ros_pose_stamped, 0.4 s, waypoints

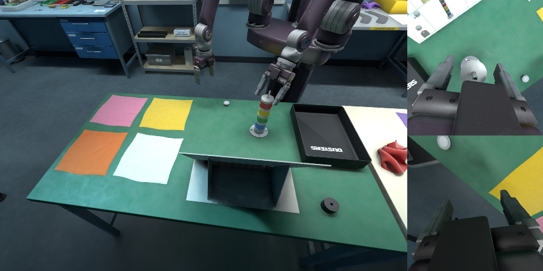R 444 -219 963, 1 0 -100, 100 1 1, 94. L 442 145 1021, 49 -5 -87, -11 -99 -1, 80. Base. Camera 1045 413 1503, -44 -49 -76, -71 70 -4
right_pose: {position: {x: 0.4437, y: -0.2190, z: 0.9629}, orientation: {x: 0.703, y: 0.711, z: 0.006, w: 0.004}}
right_gripper: {position: 0.0940}
left_pose: {position: {x: 0.4418, y: 0.1453, z: 1.0213}, orientation: {x: 0.965, y: -0.056, z: 0.256, w: 0.011}}
left_gripper: {position: 0.0802}
base: {forward: 0.0000, left: 0.0000, turn_left: 0.000}

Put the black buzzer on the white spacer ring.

right_pose: {position: {x: 0.4437, y: -0.2191, z: 0.9629}, orientation: {x: 0.703, y: 0.711, z: 0.005, w: 0.004}}
left_pose: {position: {x: 0.4246, y: 0.1538, z: 1.0764}, orientation: {x: 0.965, y: -0.048, z: 0.258, w: 0.009}}
